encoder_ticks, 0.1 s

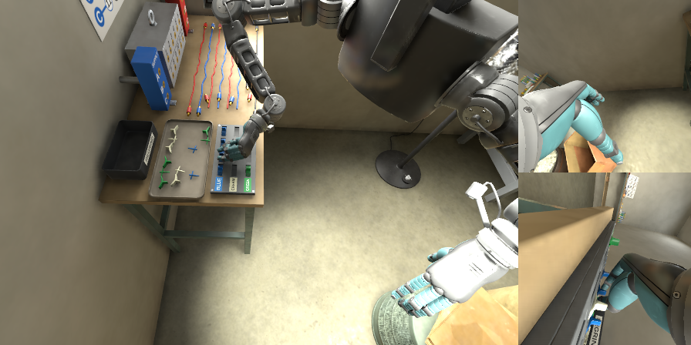R joints 74 53 -113 129 -22 -72 36, 517 -172 27, 79 -47 -38, 54 84 9, 6, tips 15 32 124, 15 62 126, 7 44 70, -10 41 62. L joints -11 70 33 133 69 -87 30, 424 394 187, 0 0 -100, -100 0 0, 96, tips 15 12 123, 21 -106 124, 4 -106 125, -13 -107 122. Torso joints 260. Camera 731 234 700, -35 -36 -87, -78 62 5
2895,2652,761,3512,1797,1228,2452,6,15,32,124,15,62,126,7,44,70,-10,41,62,1925,2843,2420,3556,2831,1059,2388,96,15,12,123,21,-106,124,4,-106,125,-13,-107,122,260

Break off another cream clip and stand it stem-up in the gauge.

2895,2651,761,3513,1797,1228,2452,8,15,31,124,15,62,125,7,44,72,-10,40,66,1925,2843,2420,3556,2831,1059,2388,96,15,12,123,21,-106,124,4,-106,125,-13,-107,122,260
